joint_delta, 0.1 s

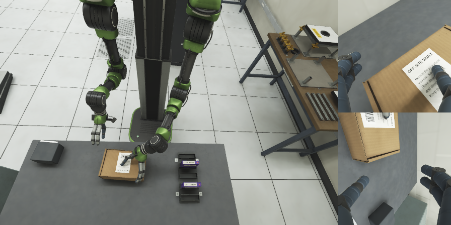R joints 2 -10 129 1 -107 -3, 501 -233 1060, 79 0 -61, 61 0 79, 90, tips 0 -54 146, 12 53 147, -12 53 147. L joints -16 13 82 47 -70 35, 647 -47 985, 73 -37 -58, -59 -77 -26, 122, tips 0 74 143, 12 -65 147, -12 -66 147. Torso joints 756. Base. Camera 808 80 1930, -51 6 -86, -5 99 10

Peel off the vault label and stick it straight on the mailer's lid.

R500500500500500500501t500500500i500500500m500500500 L505532477487500506490t500490504i500499500m500500500 B500500500
